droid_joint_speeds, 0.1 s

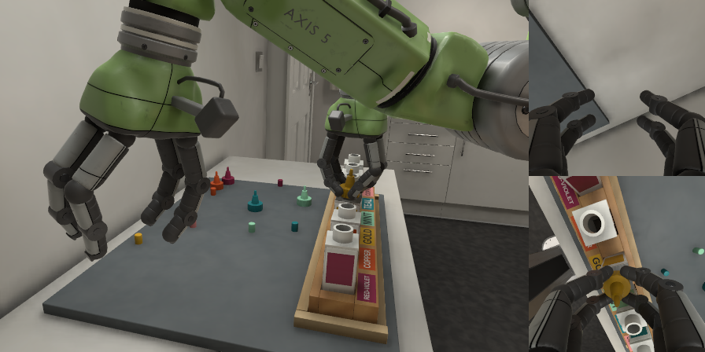R joints -35 -18 81 56 105 165 158, 409 35 144, 0 0 -100, 95 -31 0, 7, tips 19 -11 146, 18 12 146, -18 12 146, -18 -12 146. L joints 20 11 67 44 128 137 -8, 596 384 207, 23 8 -97, 42 89 18, 55, tips 18 36 147, 18 -36 147, -18 -36 147, -18 35 147. Torso joints 741. Base. Camera 403 651 355, 23 -92 -31, -97 -25 2

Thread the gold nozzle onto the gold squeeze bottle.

[0.00, 0.02, -0.01, -0.02, 0.01, -0.01, -0.03, 1.00, 0.005, -0.026, 0.005, -0.010, 0.038, 0.006, -0.010, 0.027, 0.006, -0.010, -0.036, 0.010, 0.00, 0.00, 0.00, 0.00, 0.00, 0.00, 0.00, 0.56, 0.000, 0.000, 0.000, 0.000, 0.000, 0.000, 0.000, 0.000, 0.000, 0.000, 0.000, 0.000, 0.000, 0.000, 0.000, 0.00]
